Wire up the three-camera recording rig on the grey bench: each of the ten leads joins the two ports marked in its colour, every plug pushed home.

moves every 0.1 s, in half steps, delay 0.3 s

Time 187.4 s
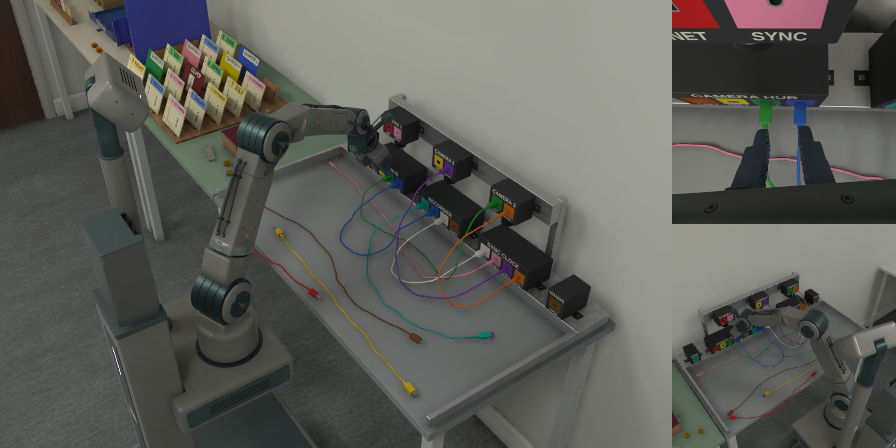C538 R522790688536587532565501424026e451711602

R468494539500464500500
R468498539502464502500
R466498542502462502500
R468500541500462500500
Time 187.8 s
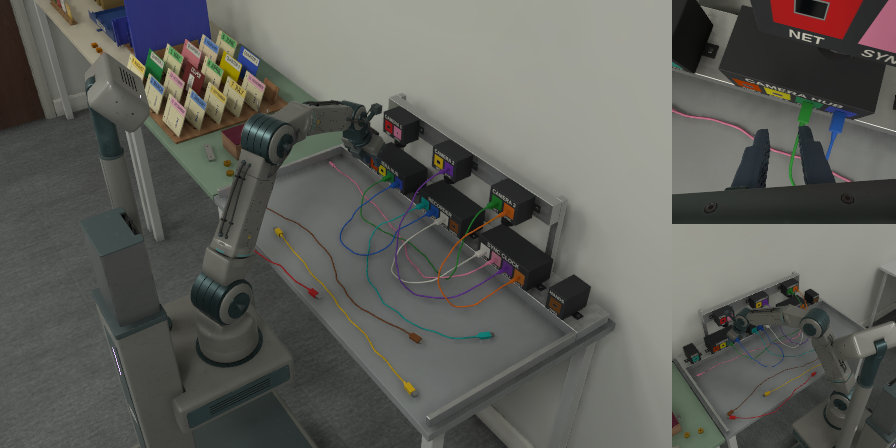C538 R515788695527587541583500444026e454711601

R466504542500462500500
R468504541502464500500
R470506541502464500500
R470508541500462500500
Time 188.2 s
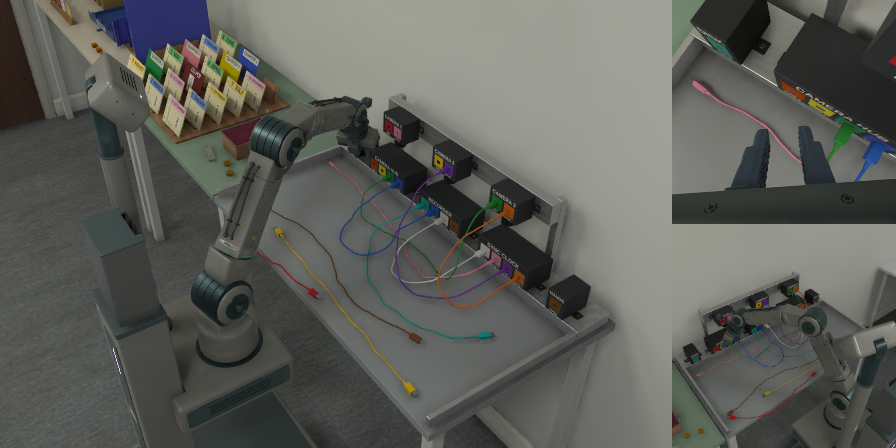C538 R508787704515587547595500468026e458714602

R468512541500462500500
R470514541500462500500
R470516539502464500500
R472520539502464502500
